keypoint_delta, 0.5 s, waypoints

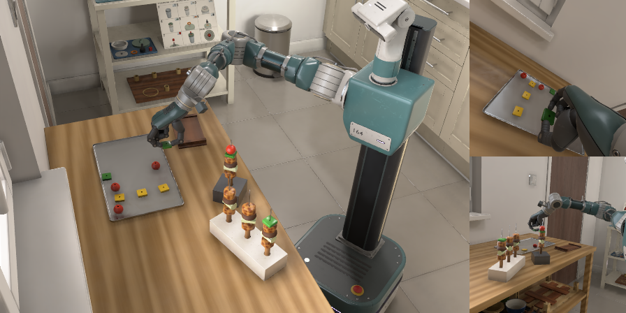R -183 939 1196, -2 100 -9, -96 -5 -26, 13, tips 17 27 106, 17 66 108, 6 45 65, -10 42 59, -21 41 53. Base. Camera 1820, 1 63 78, 100 -2 0

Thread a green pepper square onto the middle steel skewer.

R577447405484500501510500502t500502499i501496498m500500500r500500500l500500500
